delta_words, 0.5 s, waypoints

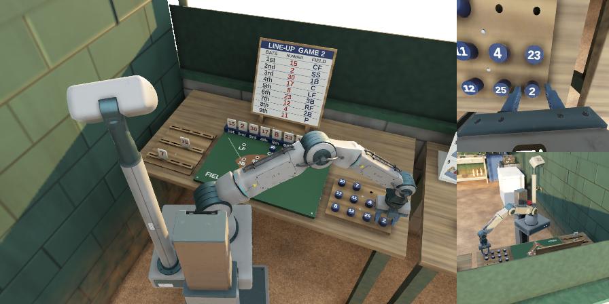R 546 1148 722, 0 100 0, 96 0 -27, 49. Base. Camera 1990, -4 71 70, 100 5 0

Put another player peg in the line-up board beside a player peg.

R down 7 close 40 B500500500
